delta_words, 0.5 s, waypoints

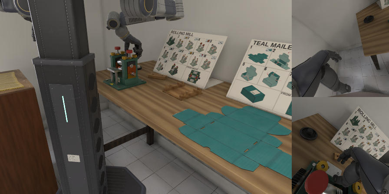R -72 270 1160, 4 100 2, 78 -4 62, 42, tips 15 18 124, 24 75 125, 6 75 125, -10 40 65, -21 39 59. L -585 169 1192, 0 100 0, -44 0 -90, 84, tips 15 3 124, 24 -96 126, 7 -96 125, -10 -40 66, -22 -40 59. Base. Camera 411, 0 41 91, 100 0 0

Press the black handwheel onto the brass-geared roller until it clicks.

R left 2 up 31 away 62 ccw 7 close 5t500502500i500499500m500499500r500500501l500500501 L right 0 tipaway 0 close 1t500501500i500500500m500500500r500500500l501500499 B500500500
